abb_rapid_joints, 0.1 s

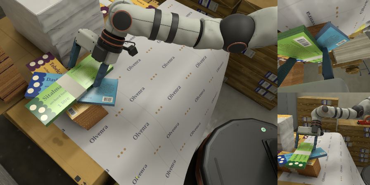R joints 53 13 46 37 -78 -55, 630 -240 607, 41 41 -82, -71 71 0, 96. Torso joints 507. Camera 569 122 1137, -10 -51 -85, -99 10 5
MoveAbsJ [52.5,13.4,46.0,36.8,-78.3,-55.0], vmax, fine, tool0;
g_MoveTo 96.0;
Set_torso [506.7];

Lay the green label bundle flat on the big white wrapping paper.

MoveAbsJ [52.9,13.1,44.7,36.5,-77.4,-55.4], vmax, fine, tool0;
